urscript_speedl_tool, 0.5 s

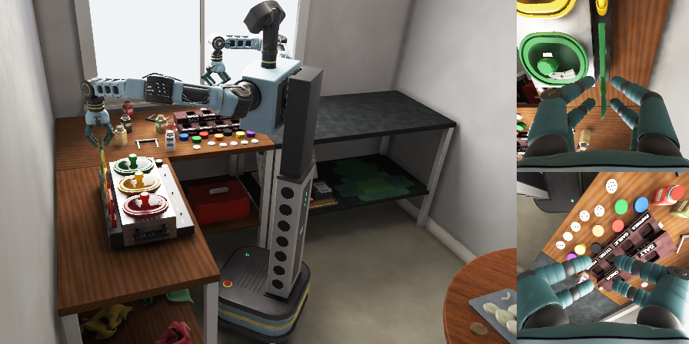R -162 733 2112, 1 100 0, -92 1 38, 24, tips 19 -20 109, 19 20 109, -19 20 109, -19 -20 109. L -562 788 1562, 0 100 1, -94 0 -34, 21, tips 19 19 131, 19 -19 131, -19 -19 131, -19 19 131. Base. Camera 1013, 3 49 87, 100 -6 0

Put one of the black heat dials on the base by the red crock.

speedl(in_tool([0.000, 0.000, 0.000, 0.00, 0.00, 0.00]), a=5) # right
rq_move(200) # right
set_thumb([0.000, 0.000, 0.000]) # right
set_index([0.000, 0.000, 0.000]) # right
set_middle([0.000, 0.000, 0.000]) # right
set_ring([0.000, 0.000, 0.000]) # right
speedl(in_tool([-0.005, -0.003, -0.059, 0.00, 0.00, 0.00]), a=5) # left
rq_move(139) # left
set_thumb([0.000, 0.030, 0.001]) # left
set_index([0.000, -0.031, 0.000]) # left
set_middle([0.000, -0.030, 0.000]) # left
set_ring([0.000, 0.030, 0.000]) # left
set_base([0.000, 0.000, 0.000])
